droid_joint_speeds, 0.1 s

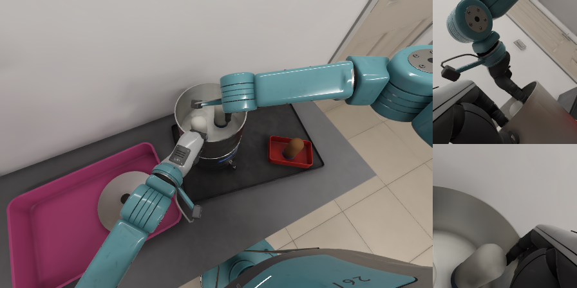R joints 84 10 -98 81 47 -88 105, 545 -51 224, 0 0 -100, 87 -48 0, 31, tips 16 16 124, 15 78 126, 6 44 71. L joints 18 36 -39 120 23 -31 16, 457 63 240, 45 -40 -80, -60 52 -61, 0, tips 16 -39 124, 16 -55 125, 7 -45 63. Torso joints 425. Base. Camera 227 112 707, 41 -16 -90, -32 -95 2

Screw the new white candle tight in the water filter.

[0.02, -0.03, 0.02, -0.05, 0.02, 0.00, -0.04, 0.66, -0.011, -0.031, 0.004, 0.000, 0.019, 0.000, 0.000, 0.000, 0.000, 0.00, 0.00, 0.00, 0.00, 0.00, 0.00, 0.00, 1.00, 0.000, 0.000, 0.000, 0.000, 0.000, 0.000, 0.000, 0.000, 0.000, 0.000, 0.000, 0.000, 0.00]
